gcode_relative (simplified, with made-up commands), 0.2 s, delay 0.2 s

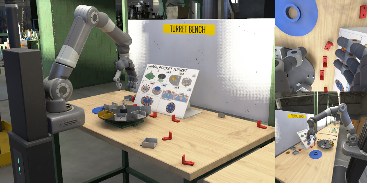R 597 145 1017, 1 -1 -100, 100 -1 1, 66, tips 0 -46 176, 30 43 178, 0 44 178, -30 44 179. Base. Camera -641 -1425 1450, 63 74 -23, 76 -65 -3

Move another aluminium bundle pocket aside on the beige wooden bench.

G91 G1 X0.0 Y0.0 Z0.0 A0.0 B0.0 C0.0 S66.4
M100 (base) 8.7 0.0 0.0
